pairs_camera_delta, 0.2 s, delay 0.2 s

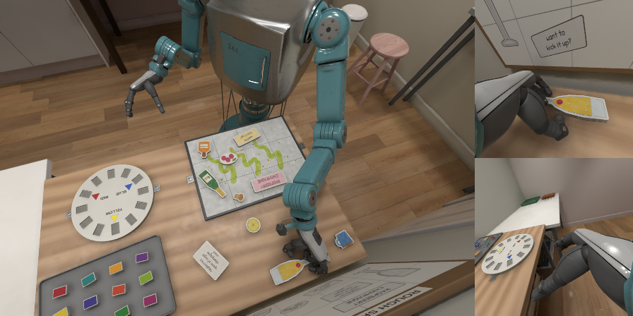R -319 -162 735, 9 98 16, -100 8 4, 96, tips 15 -12 123, 21 106 124, 4 106 125. L 179 306 612, -30 76 57, -83 -50 23, 31, tips 16 -15 108, 16 -79 109, 6 -43 74. Base. Camera 676, 2 -46 -89

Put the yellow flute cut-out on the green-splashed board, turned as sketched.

R: position x=+0 y=+0 z=+1 | L: position x=-6 y=-13 z=+9 thumb thumb_x=+0 thumb_y=+0 thumb_z=+0 index index_x=+0 index_y=+0 index_z=+0 middle middle_x=+0 middle_y=+0 middle_z=+0 | base forward=+0 left=+0 turn_left=+0.0
